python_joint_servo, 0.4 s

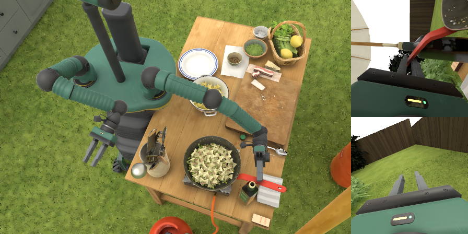R joints -3 45 68 115 61 -100 133, 533 62 374, 95 -25 -21, -27 -96 -11, 35. L joints 79 86 -4 47 112 89 -55, 409 778 218, 98 8 19, 17 20 -96, 15. Torso joints 629. Base. Camera 848 629 1572, -44 -19 -88, -24 97 -9
right.servo_j([-0.054, 0.783, 1.181, 1.999, 1.067, -1.752, 2.329])
right.gripper.move(0.035)
left.servo_j([1.378, 1.495, -0.065, 0.828, 1.947, 1.553, -0.964])
left.gripper.move(0.015)
torso.move(0.629)
base.move(0.000, 0.000, 0.000)

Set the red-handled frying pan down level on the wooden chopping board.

right.servo_j([-0.055, 0.782, 1.180, 2.002, 1.068, -1.752, 2.333])
left.servo_j([1.402, 1.393, -0.097, 1.057, 2.021, 1.566, -1.076])
left.gripper.move(0.011)
